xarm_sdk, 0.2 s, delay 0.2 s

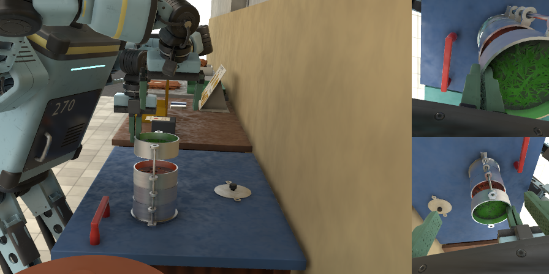R 468 -155 362, -17 32 -93, -87 -49 0, 110. L 317 -23 227, 1 -1 -100, 94 35 0, 3. Base. Camera 826 -1054 540, -27 93 -25, 95 30 6
right.set_servo_cartesian([467.7, -155.3, 361.7, -179.8, 21.1, -60.6])
right.set_gripper_position(850)
left.set_servo_cartesian([317.1, -23.4, 227.3, 179.9, 0.4, 110.5])
left.set_gripper_position(25)
base.move(0.0, 0.0, 0.0)

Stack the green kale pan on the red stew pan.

right.set_servo_cartesian([467.7, -155.5, 361.7, -179.8, 21.1, -60.6])
left.set_servo_cartesian([317.3, -23.4, 214.9, 179.6, 0.4, 110.5])
left.set_gripper_position(0)
base.move(-0.1, -0.2, 0.0)
